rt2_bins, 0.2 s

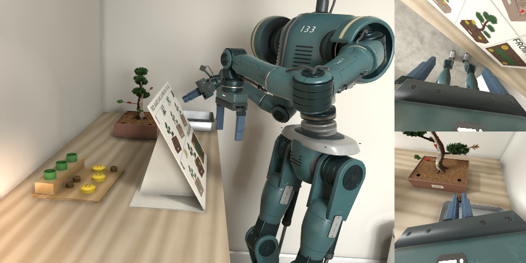R 253 -562 992, 81 -26 -52, -16 -96 22, 8. L 361 59 1019, 0 0 -100, 0 -100 0, 110. Base. Camera 895 1039 1317, -39 -88 -26, -92 39 5

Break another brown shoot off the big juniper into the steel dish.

0 100 114 103 152 142 122 255 128 128 128 128 128 128 0 128 128 128
